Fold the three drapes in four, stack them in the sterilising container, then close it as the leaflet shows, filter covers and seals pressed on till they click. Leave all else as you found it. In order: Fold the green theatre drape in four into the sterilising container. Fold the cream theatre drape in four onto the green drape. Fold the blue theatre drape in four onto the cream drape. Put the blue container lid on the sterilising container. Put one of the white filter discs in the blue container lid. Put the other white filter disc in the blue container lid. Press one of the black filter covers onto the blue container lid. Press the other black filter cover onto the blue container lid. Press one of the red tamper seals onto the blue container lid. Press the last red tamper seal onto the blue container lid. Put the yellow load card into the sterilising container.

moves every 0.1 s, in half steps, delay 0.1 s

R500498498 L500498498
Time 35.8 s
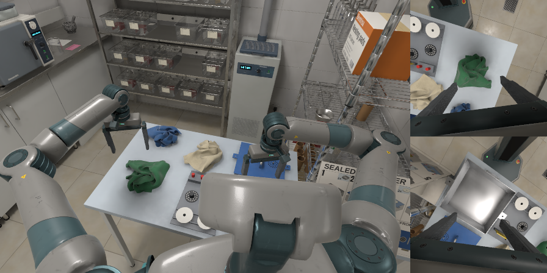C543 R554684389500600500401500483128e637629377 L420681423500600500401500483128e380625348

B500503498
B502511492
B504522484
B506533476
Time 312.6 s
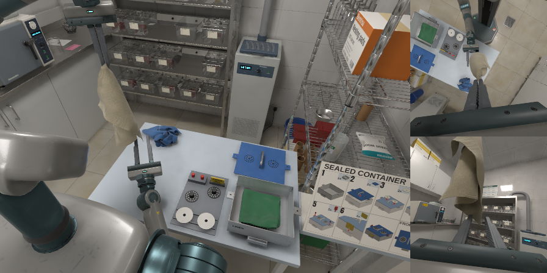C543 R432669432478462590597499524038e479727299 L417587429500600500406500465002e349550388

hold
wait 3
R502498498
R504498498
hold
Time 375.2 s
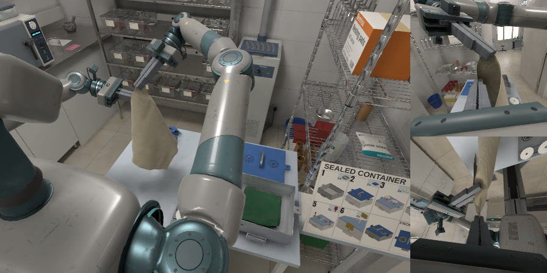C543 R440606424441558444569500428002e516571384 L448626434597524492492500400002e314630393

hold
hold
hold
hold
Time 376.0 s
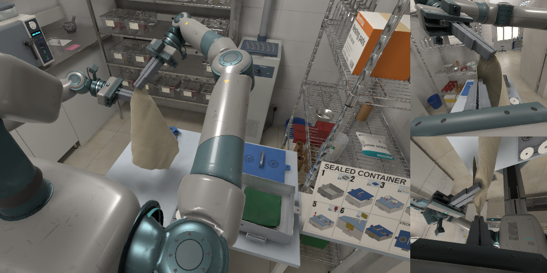C543 R440606424441558444569500428002e516571384 L448626434597524492492500400002e314630393

hold
hold
hold
hold
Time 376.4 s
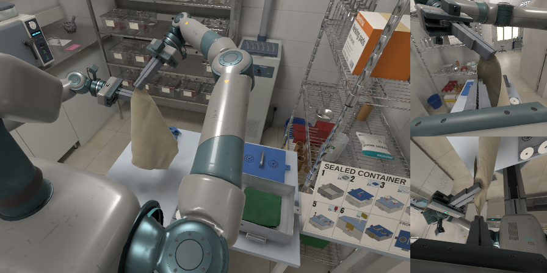C543 R440606424441558444569500428002e516571384 L448626434597524492492500400002e314630393

hold
hold
hold
hold
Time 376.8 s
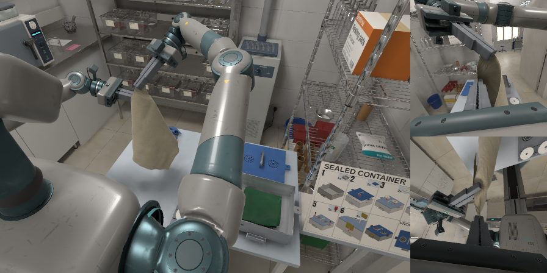C543 R440606424441558444569500428002e516571384 L448626434597524492492500400002e314630393

hold
hold
hold
hold
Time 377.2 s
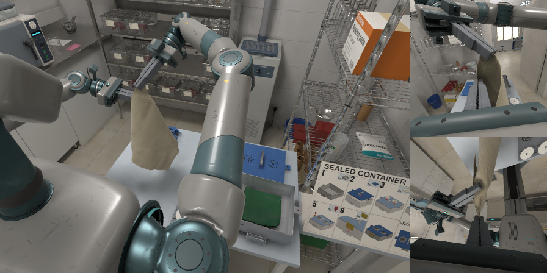C543 R440606424441558444569500428002e516571384 L448626434597524492492500400002e314630393

hold
hold
hold
hold
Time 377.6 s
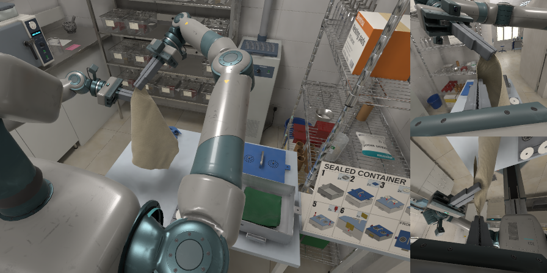C543 R440606424441558444569500428002e516571384 L448626434597524492492500400002e314630393

hold
hold
hold
hold
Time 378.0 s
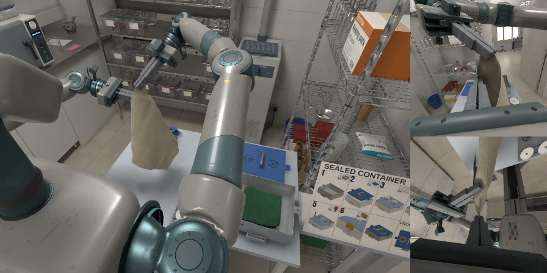C543 R440606424441558444569500428002e516571384 L448626434597524492492500400002e314630393

hold
hold
hold
hold
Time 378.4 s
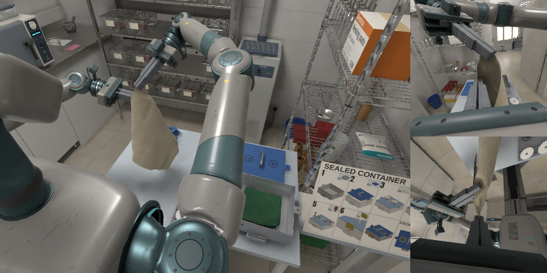C543 R440606424441558444569500428002e516571384 L448626434597524492492500400002e314630393

hold
hold
hold
hold
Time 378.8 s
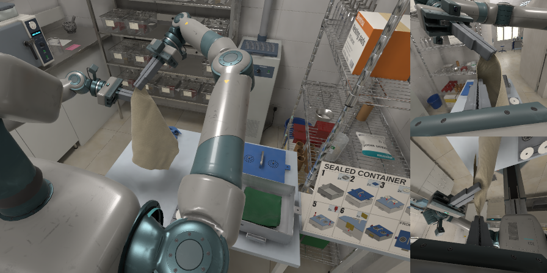C543 R440606424441558444569500428002e516571384 L448626434597524492492500400002e314630393

hold
hold
hold
hold
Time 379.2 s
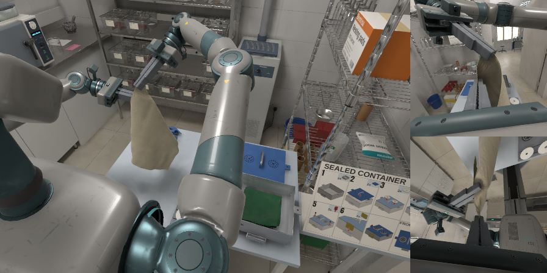C543 R440606424441558444569500428002e516571384 L448626434597524492492500400002e314630393

hold
hold
hold
hold
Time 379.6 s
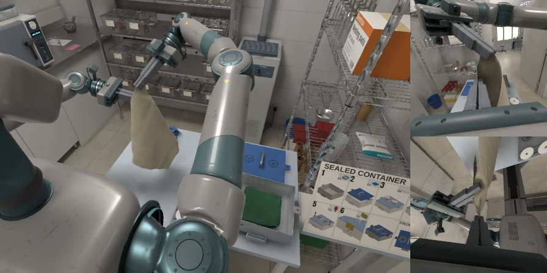C543 R440606424441558444569500428002e516571384 L448626434597524492492500400002e314630393

hold
hold
hold
hold
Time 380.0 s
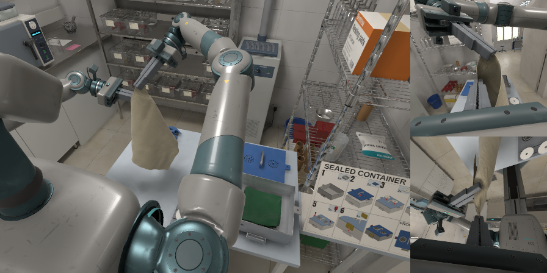C543 R440606424441558444569500428002e516571384 L448626434597524492492500400002e314630393

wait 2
L502498496
L498500496504500502500
L491500495508502503500
L487500495511502505500
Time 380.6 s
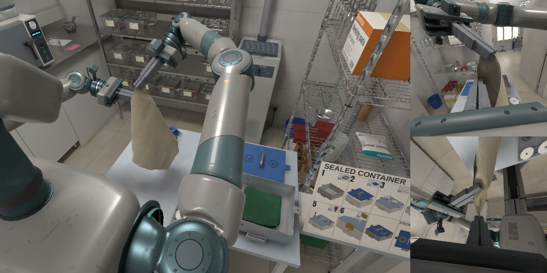C543 R440606424441558444569500428002e516571384 L448626434597524492492500400002e314630393

L485500495511502507500
L485500495511502507500
L485500495511502505500
L486500497513502505500
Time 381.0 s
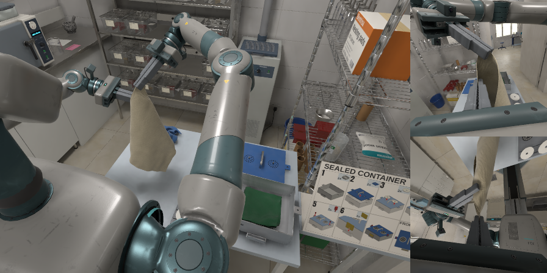C543 R440606424441557444569500428002e516571384 L446626434596526492491505401002e312629392

L486500497513502505500
L485500495513504505500
L485500495511504505500
L483500496511502505500
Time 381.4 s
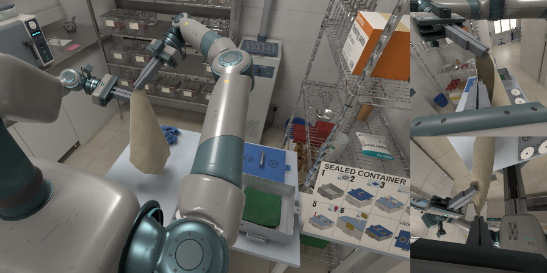C543 R440606424441557444569500428002e516571384 L443627434595529493489511401002e311628391

L484500498511502507500
L484500498513502507500
L485500495513502505500
L485500495513502505500
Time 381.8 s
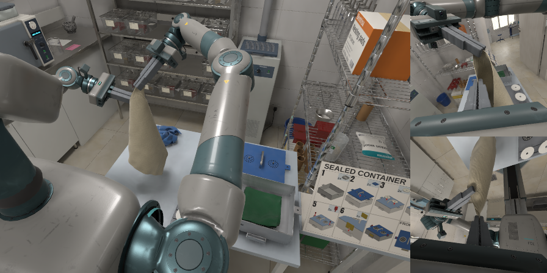C543 R440606424441557444569500428002e516571384 L440627433594533494487517402002e309626390

L485500495511502505500
L483500496511504507500
L486504497509502505500
L488508499506502503500
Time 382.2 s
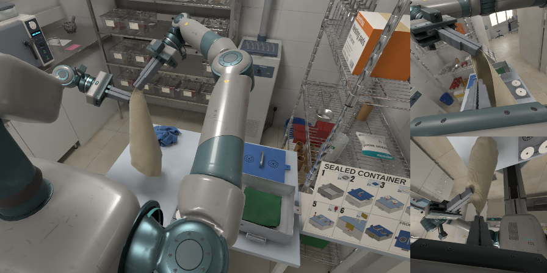C543 R440606424441557444569501428002e516571384 L438627433593535494486523404002e308625390

L492512501
L494514501
L494516501
L494518501
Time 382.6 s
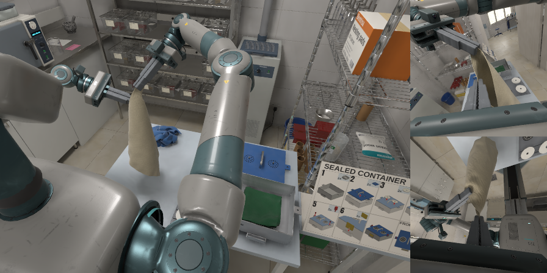C543 R439606424440557444569501428002e516571384 L436627433593537495484526405002e307625389

L494518503
L494520503e498502498
L492520503
L492520503
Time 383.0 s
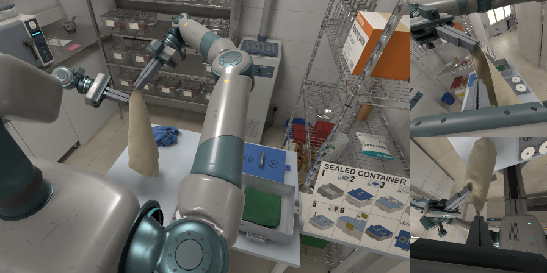C543 R439606424440557444569501428002e516572384 L436630434593536494484526405002e307626388

L492518503
L492520503
L492520503
L494520503
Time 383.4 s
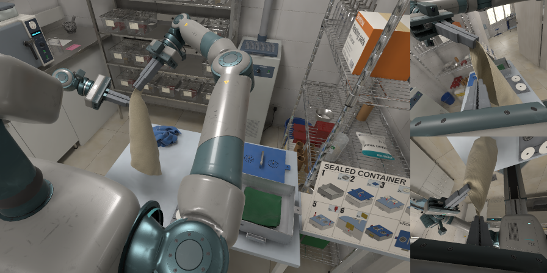C543 R439606424440557444569501428002e516572384 L435632435593536494484526405002e306626388

L494520503
L494520503
L492520503
L492520503
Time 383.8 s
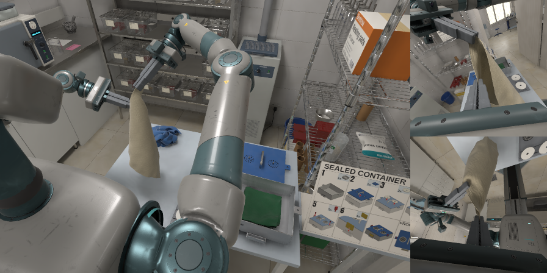C543 R439606424440557444569501428002e516572384 L434634436593536494484526405002e306627387

L492520503
L492520503
L492520503
L492520503
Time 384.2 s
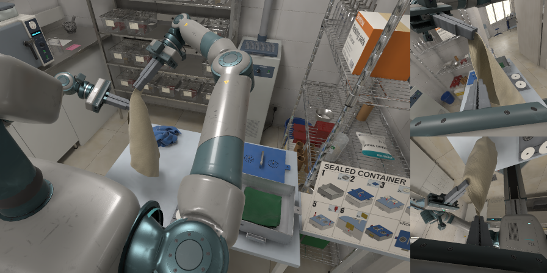C543 R439606424440557444569501428002e516572384 L433636436593536494484526405002e306628386

L494518503
L494518503
L494520503
L492520503
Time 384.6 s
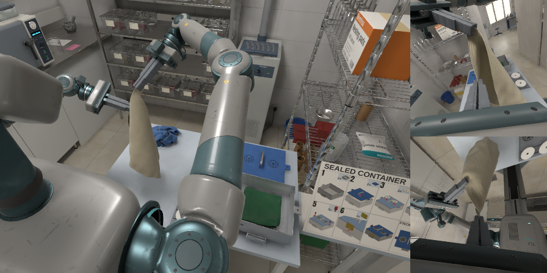C543 R439606424440557444569501428002e516572384 L432639437593536494484526405002e306629386

L492520503
L492520503
L492520505
L492520505
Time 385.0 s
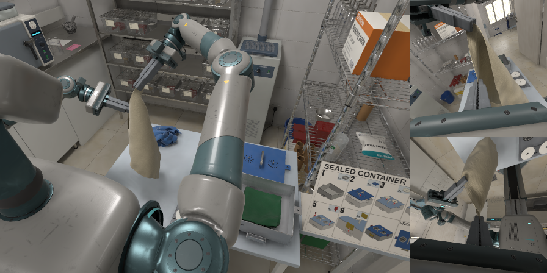C543 R439606424440557444569501428002e516572384 L431641438593536494484526405002e306630385

L494520505
L494520503
L494520503
L492520503
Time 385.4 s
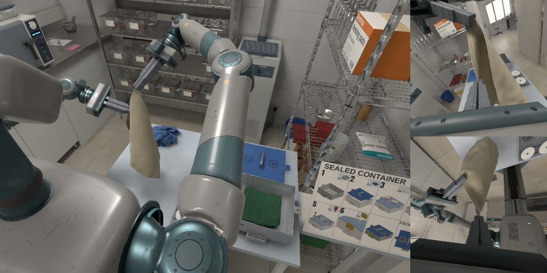C543 R439606424440557444569501428002e516572384 L430643439593536494484526405002e306631385

L492520503
L492520503
L494520503
L494520503
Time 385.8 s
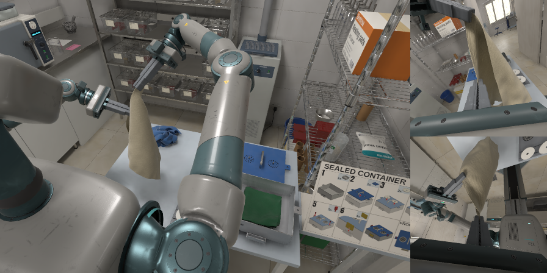C543 R439606424440557444569501428002e516572384 L430645439593536494484526405002e306632385

L494520503
L492520503
L492520503
L492520503
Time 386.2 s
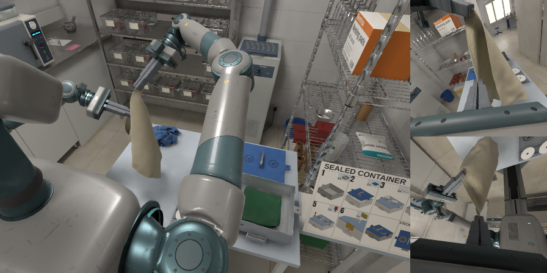C543 R439606424440557444569501428002e516572384 L429647440593536494484526405002e306633384

L494520503
L494518503
L494518503
L492518503
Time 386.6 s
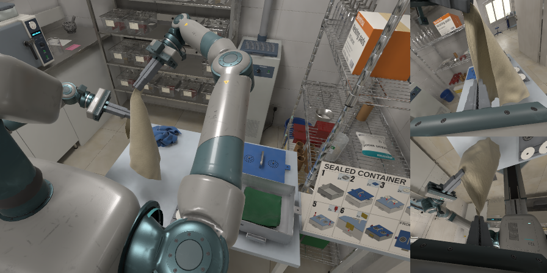C543 R439606424440557444569501428002e516572384 L428650441593536494484526405002e306634384

L492520503
hold
hold
hold
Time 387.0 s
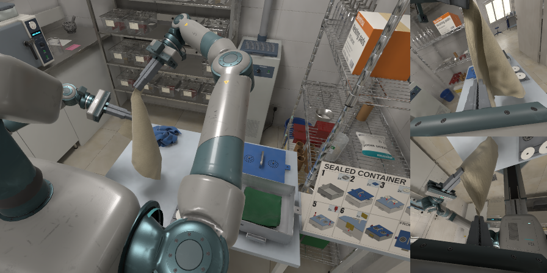C543 R439606424440557444569501428002e516572384 L427652441593536494484526405002e306634383

hold
hold
hold
hold
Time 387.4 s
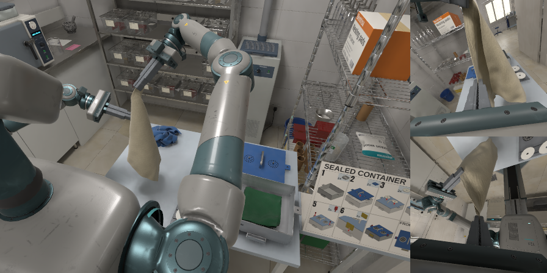C543 R439606424440557444569501428002e516572384 L427652441593536494484526405002e306635383

hold
hold
hold
hold
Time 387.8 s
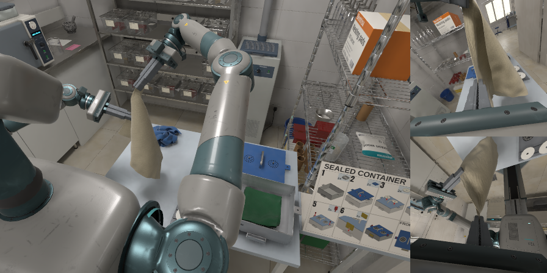C543 R439606424440557444569501428002e516572384 L427652441593536494484526405002e306635383

hold
hold
hold
hold
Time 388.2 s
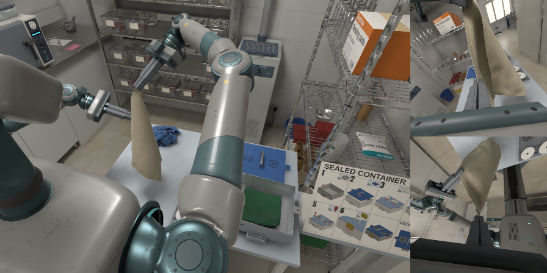C543 R439606424440557444569501428002e516572384 L427652441593536494484526405002e306635383

hold
hold
hold
hold
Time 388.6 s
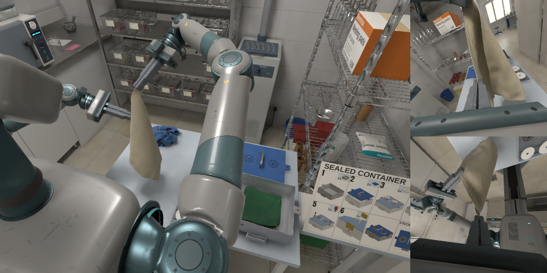C543 R439606424440557444569501428002e516572384 L427652441593536494484526405002e306635383

hold
hold
hold
hold
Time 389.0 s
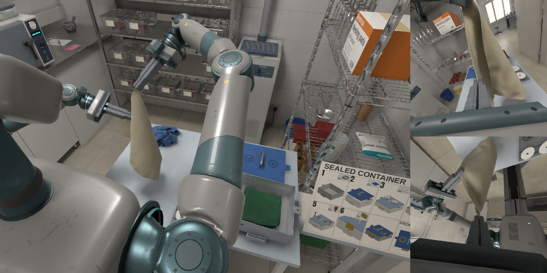C543 R439606424440557444569501428002e516572384 L427652441593536494484526405002e306635383

hold
hold
hold
hold
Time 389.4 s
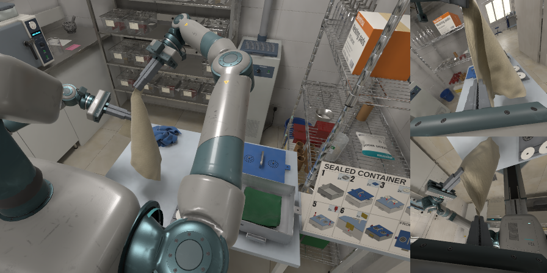C543 R439606424440557444569501428002e516572384 L427652441593536494484526405002e306635383

hold
hold
hold
hold
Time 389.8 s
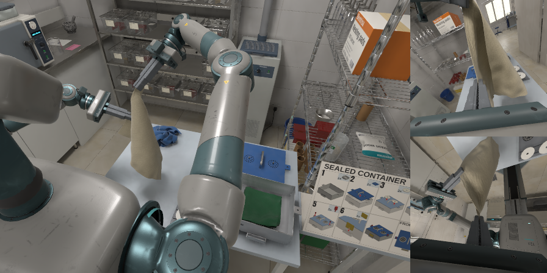C543 R439606424440557444569501428002e516572384 L427652441593536494484526405002e306635383

hold
hold
hold
hold
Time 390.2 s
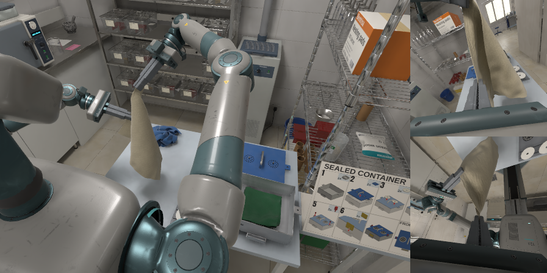C543 R439606424440557444569501428002e516572384 L427652441593536494484526405002e306635383

hold
hold
hold
hold
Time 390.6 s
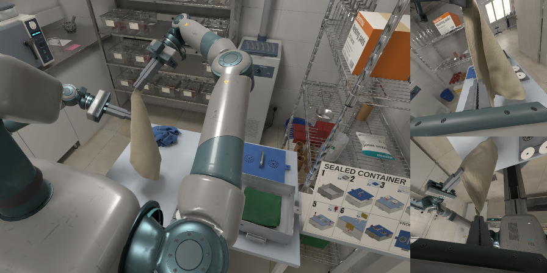C543 R439606424440557444569501428002e516572384 L427652441593536494484526405002e306635383

hold
hold
hold
hold
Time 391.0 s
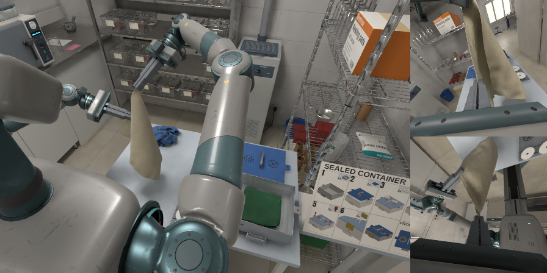C543 R439606424440557444569501428002e516572384 L427652441593536494484526405002e306635383

hold
hold
L498506500
L496510500
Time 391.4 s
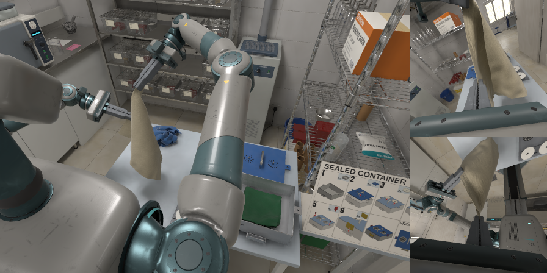C543 R439606424440557444569501428002e516572384 L427652441593536494484526405002e306635383

L496514502
L494518503
L494518503
L492520503
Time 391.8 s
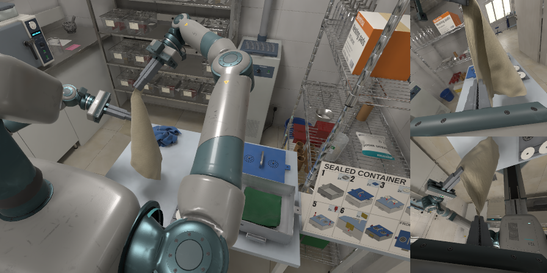C543 R439606424440557444569501428002e516572384 L427653442593536494484526405002e306635383

L492518503
L492520503
L492518505
L492520505
